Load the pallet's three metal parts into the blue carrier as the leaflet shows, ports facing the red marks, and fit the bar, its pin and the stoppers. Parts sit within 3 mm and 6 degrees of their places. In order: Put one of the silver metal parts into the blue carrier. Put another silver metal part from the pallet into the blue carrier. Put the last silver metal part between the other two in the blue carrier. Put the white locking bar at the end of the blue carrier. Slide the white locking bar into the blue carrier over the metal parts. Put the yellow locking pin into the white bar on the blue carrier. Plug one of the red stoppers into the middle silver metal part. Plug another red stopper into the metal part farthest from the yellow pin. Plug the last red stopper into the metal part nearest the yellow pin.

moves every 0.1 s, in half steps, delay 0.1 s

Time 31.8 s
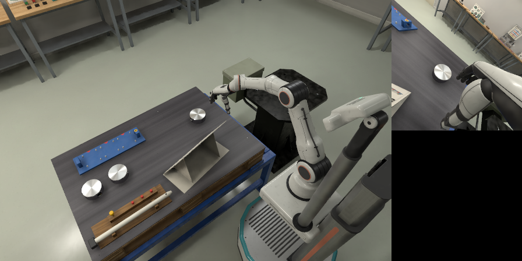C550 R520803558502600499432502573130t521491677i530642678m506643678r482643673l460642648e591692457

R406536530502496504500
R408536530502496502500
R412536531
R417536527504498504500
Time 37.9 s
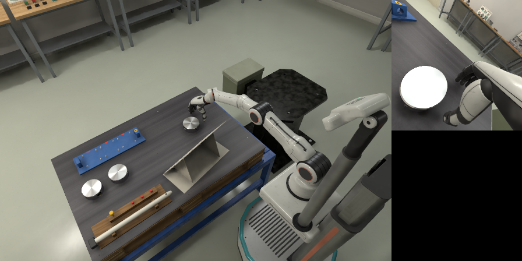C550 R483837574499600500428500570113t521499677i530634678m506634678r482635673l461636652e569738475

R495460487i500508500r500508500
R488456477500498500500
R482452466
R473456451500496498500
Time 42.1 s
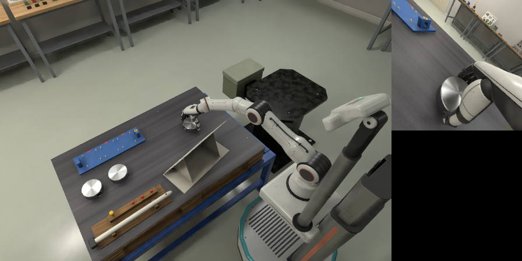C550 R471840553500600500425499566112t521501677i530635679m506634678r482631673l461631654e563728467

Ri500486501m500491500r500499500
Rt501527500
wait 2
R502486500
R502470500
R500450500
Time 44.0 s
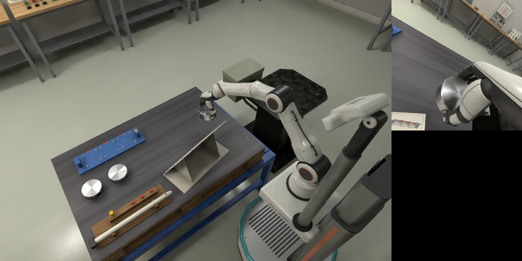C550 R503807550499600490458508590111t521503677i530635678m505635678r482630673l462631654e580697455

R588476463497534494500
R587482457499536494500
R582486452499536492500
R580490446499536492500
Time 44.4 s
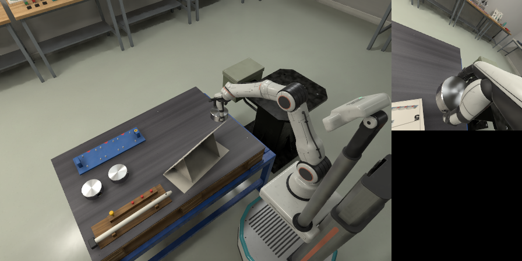C550 R522803541498599489484511598111t521503677i530635678m505635678r482630673l462631654e588686447

R576494444501534494500
R571498439501534494500
R567500435501534494500
R560502430503534494500
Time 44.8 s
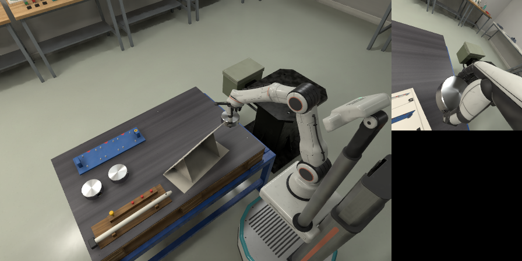C550 R538804529498600491511510599111t521503677i530635678m505635678r482630673l461631654e595679437

R556506426503534494500
R551510421503536494500t500526500i499484502m501490500
R545510420503536494500
R539512420505534494500
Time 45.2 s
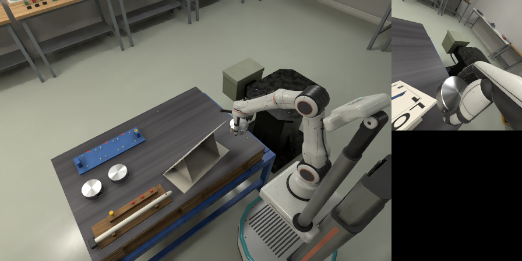C550 R550806513497600495538506592111t521503677i530635678m506635678r482630673l461631654e599675428

R533514421505532494500
R526514430502530496500
R521510440500528496500
R515508449500522496500
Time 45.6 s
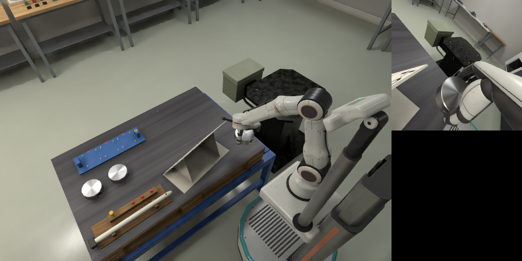C550 R556811496499600500561501579111t521502677i530635679m506635678r482630673l462631654e599673422

R510506461500516496500
R509502477498510498500
hold
hold
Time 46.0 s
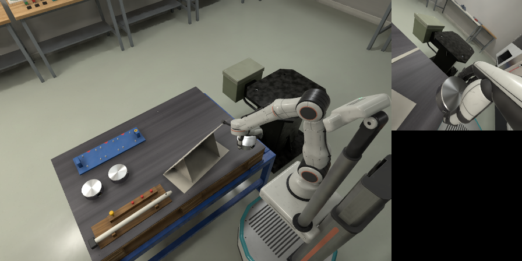C550 R558812491500600501567500574111t521502677i530635679m506635678r482630673l461631654e598674421

hold
hold
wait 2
R502494498
hold
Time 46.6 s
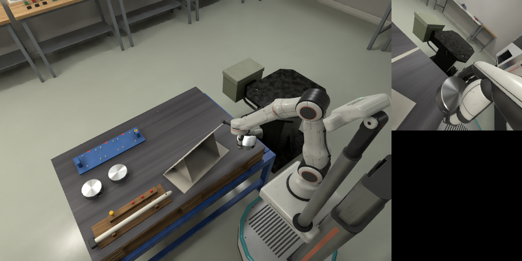C550 R558813491500600500567500574111t521502677i530635679m506635678r482630673l462631654e598674421

hold
hold
B500499500
Rt502526500i498485501 B501494500
B501487500
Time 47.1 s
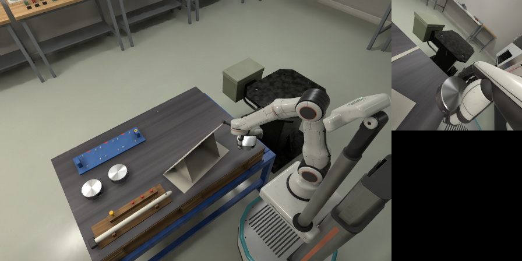C550 R558813491500600500567500574111t521502677i530635679m506635678r482630673l462631654e599674422

B502481500
B502474500
B503468500
R502492500 B503462500
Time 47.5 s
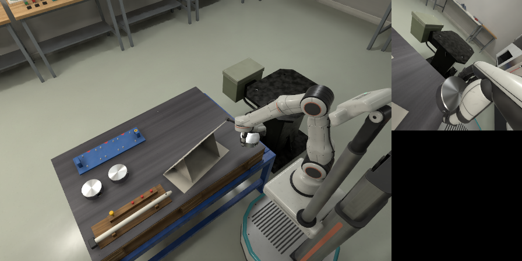C550 R565813497500600500567500574111t522502677i530635678m506634678r482630673l462631654e604674427

B504457500
B504452500
Rt499526500i499485501 B505448500
B505443500
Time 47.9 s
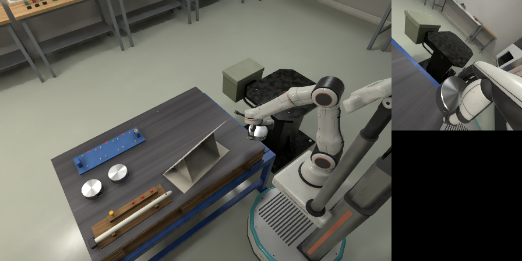C550 R580813510500600500567500574111t522502677i530635678m506634678r482630673l462631654e618674439

B506439500
B506434501
B506432501
B506430500
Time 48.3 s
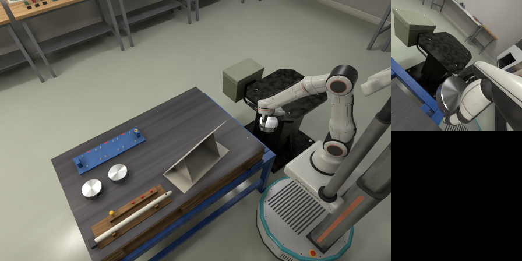C550 R600813528500600500567500574111t521502677i530635678m506634678r482630673l462631654e638674456

B506429500
B507427500
B507427500
B506428500
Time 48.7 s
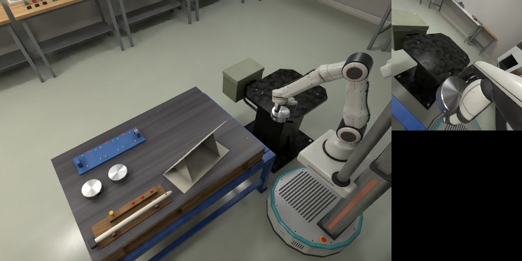C550 R624813549500600500567500574111t521502677i530635678m506634678r482630673l462631654e661674477

B506429500
B506431500
B507433500
B506435501
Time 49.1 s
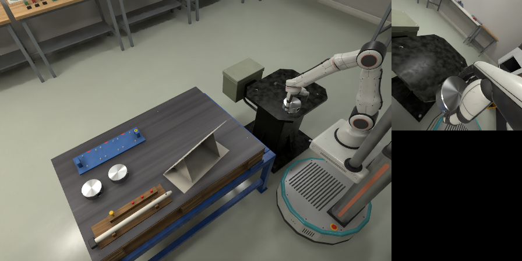C550 R648813569500600500567500574111t521502677i530635678m506634678r482630673l462631654e685674497

B506438501
B505441500
B505446500
B504450500
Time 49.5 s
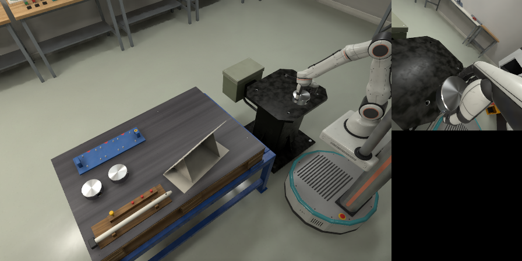C550 R667813587500600500567500574111t521502677i530635678m506634678r482630673l462631654e705674515

B504456500
B503461500
B503468500
B502473500
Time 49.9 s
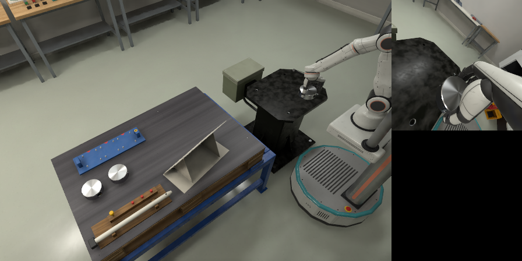C550 R682813599500600500567500574111t521502677i530635678m506634678r482630673l462631654e720674528

B502479500
B501486500
B501493500
hold
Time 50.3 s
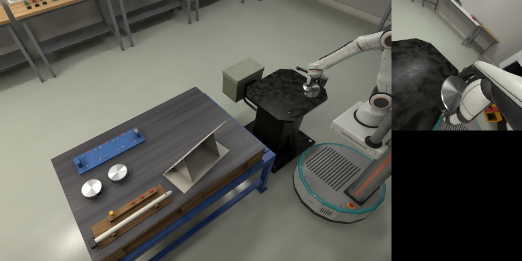C550 R688813604500600500567500574111t521502677i530635678m506634678r482630673l462631654e727674535

hold
hold
hold
hold
B500495500
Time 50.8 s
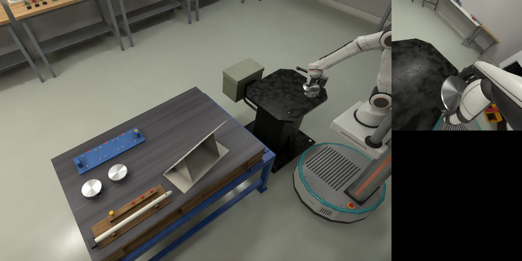C550 R688813604500600500567500574111t521502677i530635678m506634678r482630673l462631654e728674535

B500485500
B500473500
B500464500
Rt499526500i500484502m501490499 B500455500
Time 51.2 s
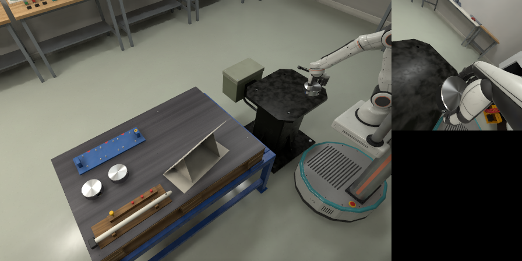C550 R692813608500600500567500574111t521502677i530635678m506634678r482630673l462631654e733674539

B500448500
B500442500
B500438500
B500434500
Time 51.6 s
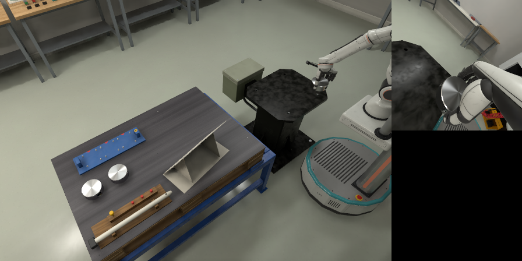C550 R710813621500600500567500574111t520502677i531635679m506635678r482630673l462631654e750674552

B500432500
B501434500
B501436500
B500440499
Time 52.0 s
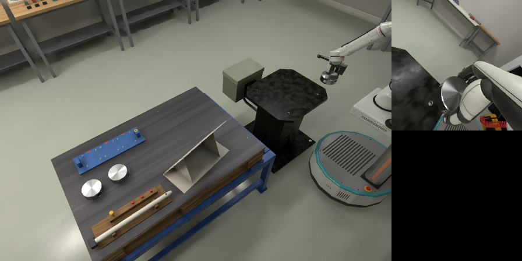C550 R734813638500600500567500574111t520502677i531635679m506635678r482630673l462631654e774674569

Rt501526500 B500448499
B500455500
B500463500
B500472500
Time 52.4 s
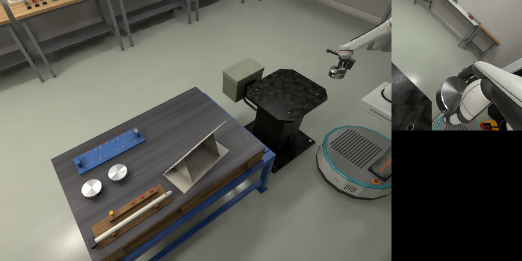C550 R753813652500600500567500574111t520502677i531635679m506635678r482630673l462631654e793674583

B500484500
B500494501
Rt502526500i498484501 B500497504
B500494510
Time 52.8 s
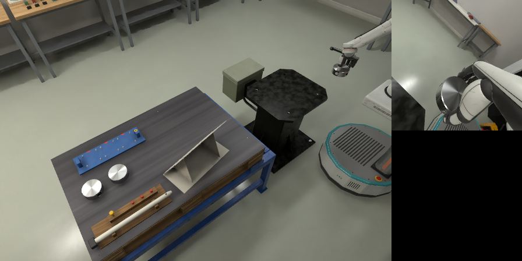C550 R760813657500600500567501574111t520502677i531635679m506635678r482630673l462631654e800674587

B500489517
B500484523
B501480530
B501476536
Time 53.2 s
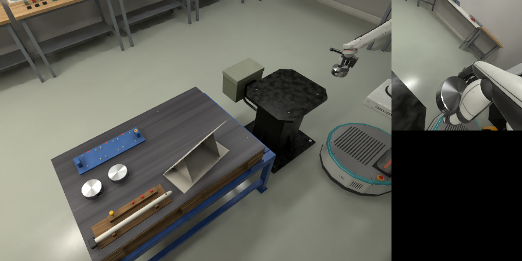C550 R758813656500600500563500577111t521502677i530635678m506634678r482630673l462631654e802674588

B501472543
B501469548
B502465554
B502461560
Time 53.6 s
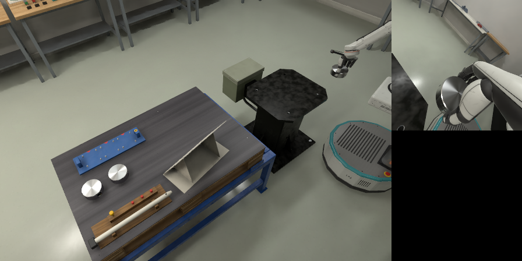C550 R756813654500600500553500585111t522502677i530635678m506634678r482630673l462631654e807674592

B502458564
B503456568
B503453573
B503451575
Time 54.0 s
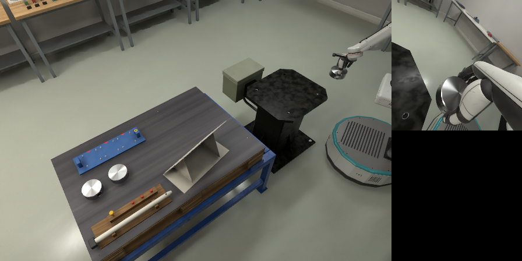C550 R752813649500600500533500594111t522502677i530635678m506634678r482630673l462631654e817674601

B504449578
B504447581
B504447581
B504445584
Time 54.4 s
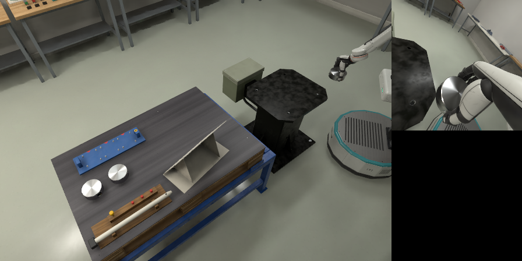C550 R750813644500600500513500599111t522502677i530635678m506634678r482630673l462631654e822674609

B504446583
B504445585
B504445585
B504447581
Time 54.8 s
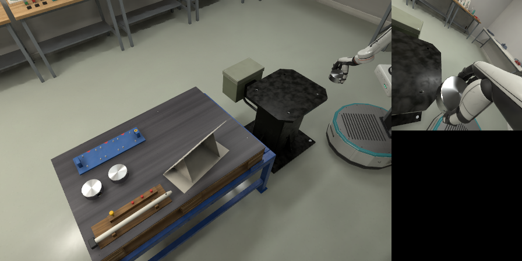C550 R749813637500600500487500599111t522502677i530635678m506634678r482630673l462631654e827674622

B504448580
B504449579
B504450576
B503452573
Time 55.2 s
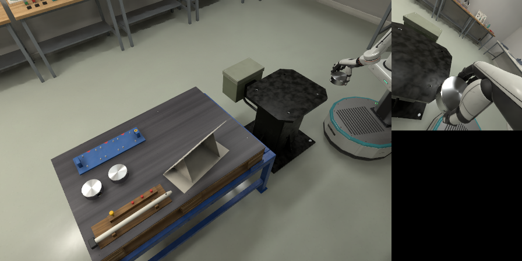C550 R749813630500600500463500593111t522502677i530635678m506634678r482630673l462631654e829674635

B503454570
B503457566
B502460561
B502464556
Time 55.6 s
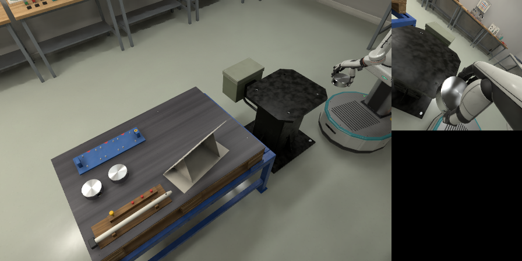C550 R750813625500600500445500583111t522502677i530635678m506634678r482630673l462631654e828674647

B502467551
B501471545
B501475539
B501479532
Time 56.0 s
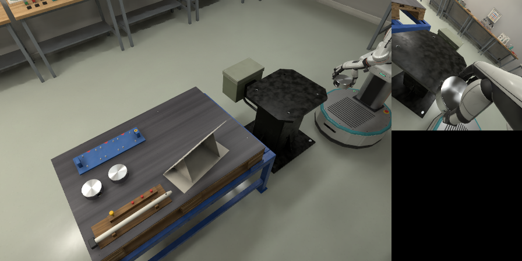C550 R752813621500600500431500573111t522502677i530635678m506634678r482630673l462631654e825674656

B500482527
B500487520
Rt499526500i500484502m500490500 B500493512
B500497505
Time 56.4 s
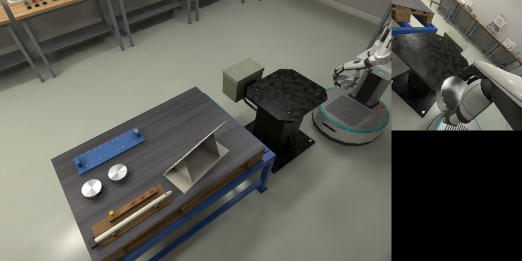C550 R753813620500600500426500568111t522502677i530635678m506634678r482630673l462631654e823674659

B500496501
B499491500
B499483500
B498474500
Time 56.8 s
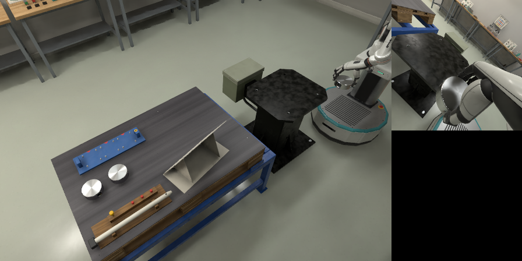C550 R753813620500600500426500567111t521502677i531635679m506634678r482630673l462631654e822674661

B498467499
B498460499
B497454500
B497449500
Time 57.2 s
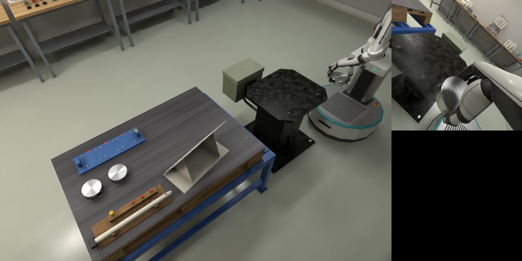C550 R745813632500600500426500567111t521502677i531635679m506634678r482630673l462631654e815674672

Rt501526500 B497442500
B496438500
B496434500
B496433500
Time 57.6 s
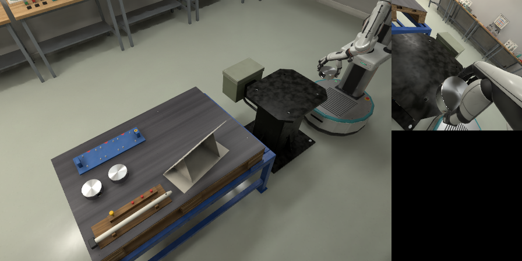C550 R732813653500600500426500567111t521502677i531635679m506634678r482630673l462631654e802674693

B496431500
B496431500
B496429500
B495429499
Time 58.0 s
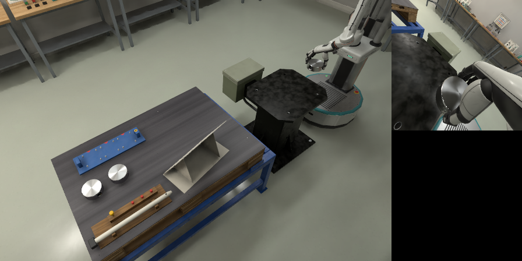C550 R716813678500600500426500567111t521502677i531635679m506634678r482630673l462631654e785674718

B495431499
B496434500
B497438500
B497441500
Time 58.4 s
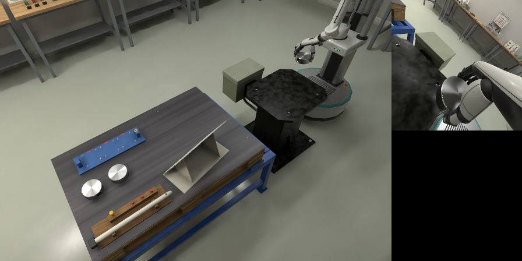C550 R700813704500600500426500567111t521502677i531635679m506634678r482630673l462631654e769674744

Rt502526500i498484501 B497447500
B497453500
B497458500
B498466500
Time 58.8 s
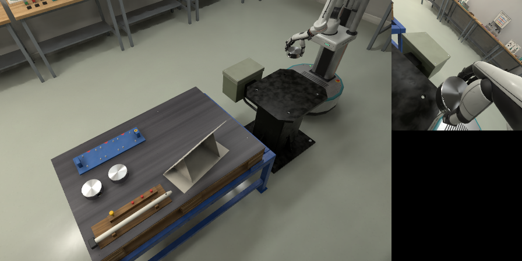C550 R687813724500600500426500567111t522502677i530635678m505634678r482630673l462631654e756674764

B498472500
B499480500
B499488500
hold
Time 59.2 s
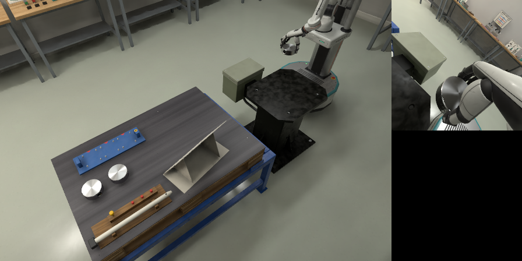C550 R680813735500600500426500567111t522502677i530635678m505634678r482630673l462631654e750674775

B500497502
B500494505
B500489509
B500484512
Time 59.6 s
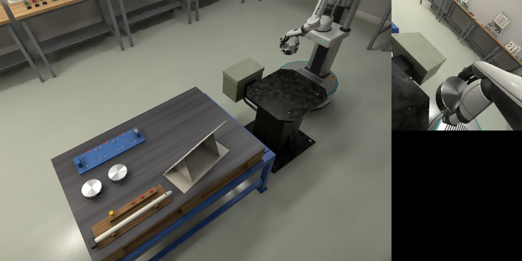C550 R679813735500600500425500567111t522502677i530635678m505634678r482630673l462631654e749674776

Rt499526500 B500480515
B500476519
B500471522
B500467525
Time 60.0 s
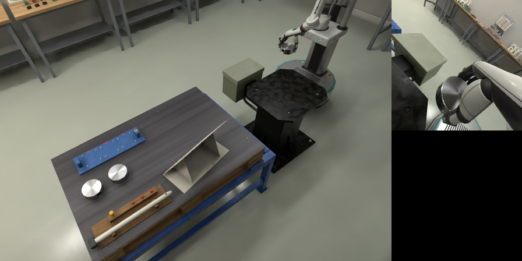C550 R678813738500600500422500563111t522502677i530635678m505634678r482630673l462631654e745674782

B500464529
B500460532
B500456534
B500452537
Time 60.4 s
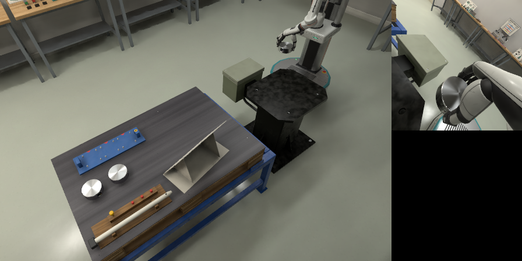C550 R675813742500600500417500556111t521502677i530635678m505634678r482630673l462631654e738674791

B501450539
B501446542
B501442546
B501439547
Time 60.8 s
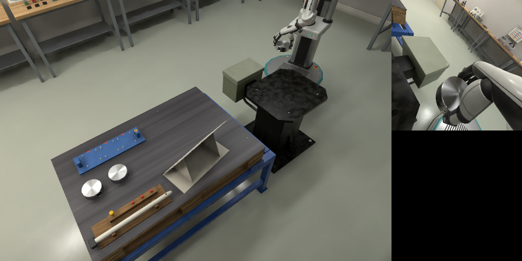C550 R669813748500600500411500546111t521502677i530635678m505634678r482630673l462631654e726674804

B501437549
B502435551
B502433553
B502430555
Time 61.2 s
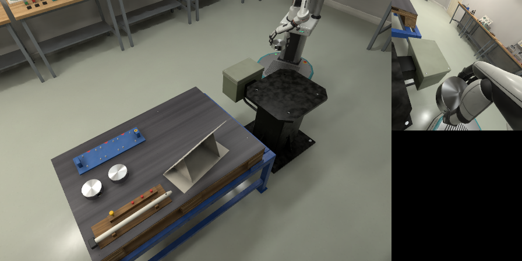C550 R662813754500600500405500532111t521502677i530635678m505634678r482630673l462631654e710674818

B502429556
B502427556
B502427557
B502427558
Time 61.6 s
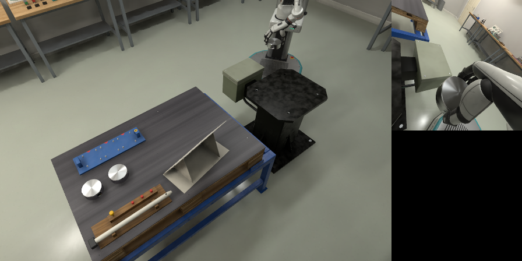C550 R653813759500600500401500516111t521502677i530635678m505634678r482630673l462631654e689674831

B502425559
B502424559
B502424559
B502424559
